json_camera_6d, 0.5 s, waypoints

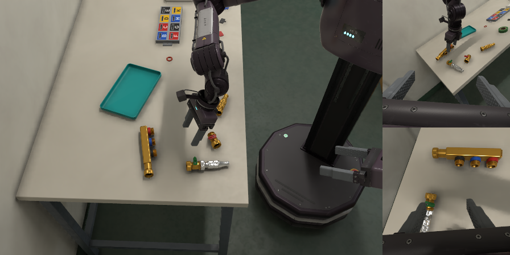R -1 17 1184, -35 70 62, -34 -71 62, 71. L 341 78 896, -81 -12 58, 58 -34 74, 110. Camera 1902, -4 -57 -82
{"right": {"position": [-0.001, 0.017, 1.184], "rotation": [-0.874, -0.010, -0.486, -0.336, -0.710, 0.618], "gripper": 0.071}, "left": {"position": [0.341, 0.078, 0.896], "rotation": [-0.108, -0.932, -0.345, 0.580, -0.341, 0.740], "gripper": 0.110}}

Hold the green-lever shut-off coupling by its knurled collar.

{"right": {"position": [0.002, 0.086, 1.174], "rotation": [-0.972, -0.061, -0.226, -0.080, -0.819, 0.568], "gripper": 0.065}, "left": {"position": [0.341, 0.079, 0.896], "rotation": [-0.107, -0.933, -0.345, 0.580, -0.340, 0.740], "gripper": 0.110}}
